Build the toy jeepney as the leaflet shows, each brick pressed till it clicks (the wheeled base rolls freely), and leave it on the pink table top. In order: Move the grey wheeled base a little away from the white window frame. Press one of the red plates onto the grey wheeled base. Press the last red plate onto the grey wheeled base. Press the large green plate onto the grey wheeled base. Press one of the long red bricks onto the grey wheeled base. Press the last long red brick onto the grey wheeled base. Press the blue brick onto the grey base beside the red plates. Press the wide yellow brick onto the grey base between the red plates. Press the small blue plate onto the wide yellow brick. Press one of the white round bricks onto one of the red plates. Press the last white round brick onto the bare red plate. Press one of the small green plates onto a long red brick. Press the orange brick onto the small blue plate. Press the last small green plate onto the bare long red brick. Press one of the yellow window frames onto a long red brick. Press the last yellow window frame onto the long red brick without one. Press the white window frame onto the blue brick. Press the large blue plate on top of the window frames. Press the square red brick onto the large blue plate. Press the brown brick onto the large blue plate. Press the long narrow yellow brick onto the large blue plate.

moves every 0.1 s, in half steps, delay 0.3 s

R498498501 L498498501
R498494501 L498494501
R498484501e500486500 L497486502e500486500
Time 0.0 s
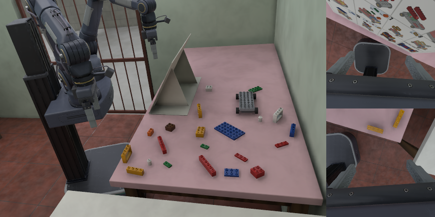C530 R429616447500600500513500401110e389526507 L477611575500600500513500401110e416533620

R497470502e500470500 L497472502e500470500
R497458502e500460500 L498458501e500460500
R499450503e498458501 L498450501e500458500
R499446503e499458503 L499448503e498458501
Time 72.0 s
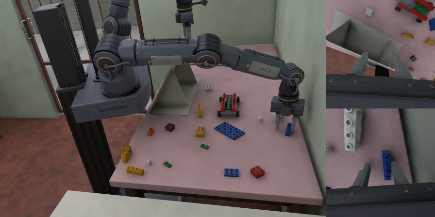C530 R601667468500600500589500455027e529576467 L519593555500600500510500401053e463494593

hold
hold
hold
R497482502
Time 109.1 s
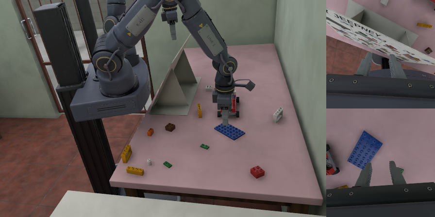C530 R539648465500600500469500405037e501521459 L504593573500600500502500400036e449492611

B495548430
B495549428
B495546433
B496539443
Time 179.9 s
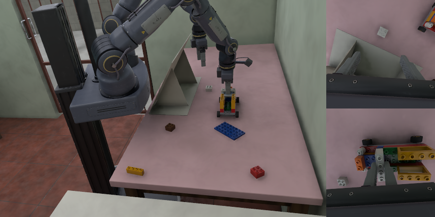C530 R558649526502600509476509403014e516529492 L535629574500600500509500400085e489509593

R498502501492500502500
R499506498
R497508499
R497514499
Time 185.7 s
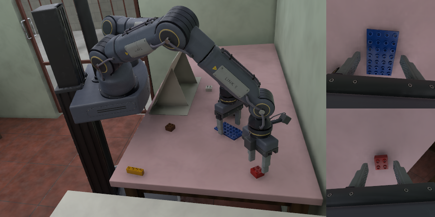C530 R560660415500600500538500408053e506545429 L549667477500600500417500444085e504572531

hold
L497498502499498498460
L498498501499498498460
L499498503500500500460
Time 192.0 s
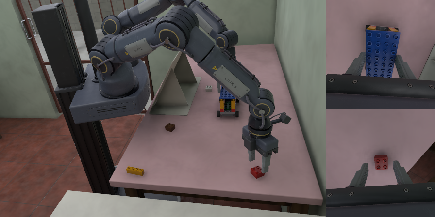C530 R560660415500600500538500408053e506545429 L556644515500600500403500524063e513542566

L499500498
L498502501
L499504503
L497504504
L497502502
L495502503
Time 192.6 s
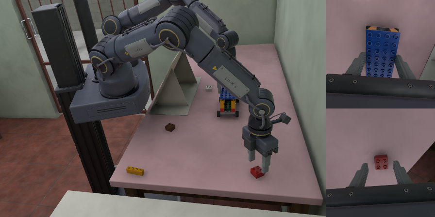C530 R560660415500600500538500408053e506545429 L556644515500600500403500524063e513543566

hold
L497502502
L497506502
L497510502
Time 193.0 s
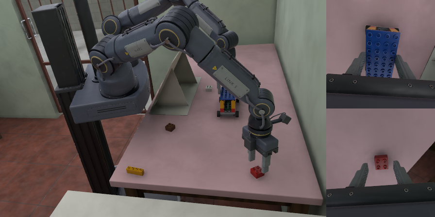C530 R560660415500600500538500408053e506545429 L556645515500600500403500524063e513543566

L497514502
L497518502
hold
hold
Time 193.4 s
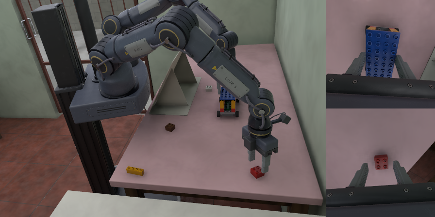C530 R559660415500600500538500408053e506545429 L556645515500600500403500524063e513543565

hold
L497508504
L497500502500500500510
L497498502500500500508
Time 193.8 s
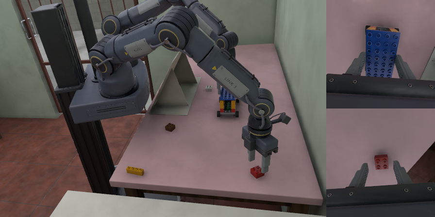C530 R559660415500600500538500408053e506546429 L556645515500600500403500524063e513544565

hold
R497496502
hold
hold
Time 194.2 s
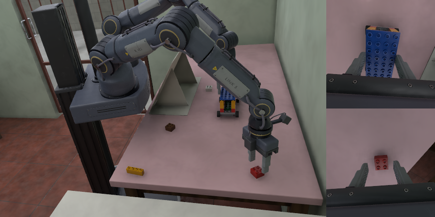C530 R560661415500600500538500408053e506545429 L556645515500600500403500524063e513543566

L498496501
L498490501
L498482501
L498484501
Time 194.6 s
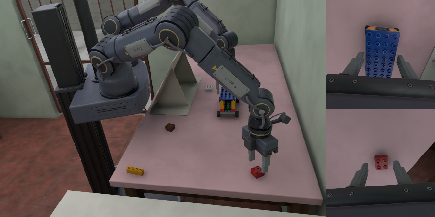C530 R559660415500600500538500408053e506545429 L555645515500600500403500524071e513543566

L499490503
hold
hold
L498498501500500500460
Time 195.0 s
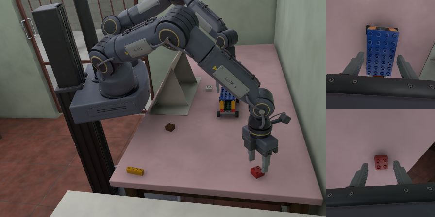C530 R559660415500600500538500408053e506545429 L555642515500600500403500524071e512541566

L498498501500500500460
L497498502500500500460
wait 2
L498500501500500500460
L498500501500500500460
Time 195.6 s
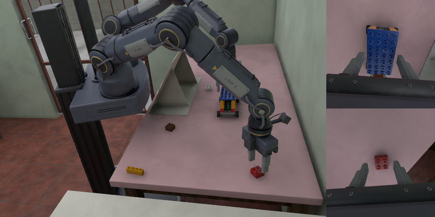C530 R559660415500600500538500408053e506545429 L555642515500600500403500524058e512541566

L498498501500500500469
hold
hold
hold
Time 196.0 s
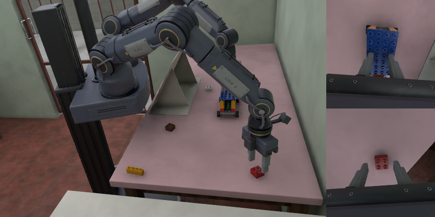C530 R559660415500600500538500408053e506545429 L555642515500600500403500524024e513542566

hold
hold
L497504502
L497508502
L499512503
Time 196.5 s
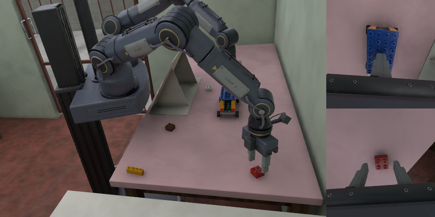C530 R559660415500600500538500408053e506545429 L556642515500600500403500524000e513542566

L499512503
L499518503
L499524503
L500530504
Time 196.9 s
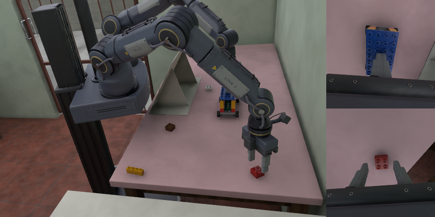C530 R559660415500600500538500408053e506545429 L555643515500600500403500524000e513542566

L500536504
hold
hold
hold
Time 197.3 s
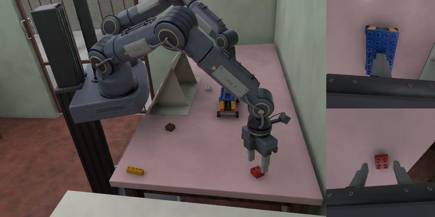C530 R559660415500600500538500408053e506546429 L555644514500600500403500524000e513543565

R499504498 L498516505
R496510497 L497502504
R496518497 L498498501
R496520500
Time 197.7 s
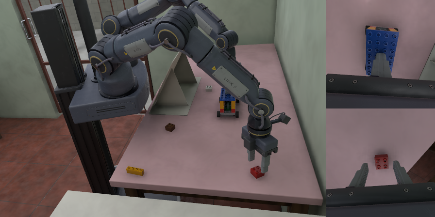C530 R559661415500600500538500408053e506546429 L555644514500600500403500524000e513543565

R496518500
R498512501
R498506501
R497502502
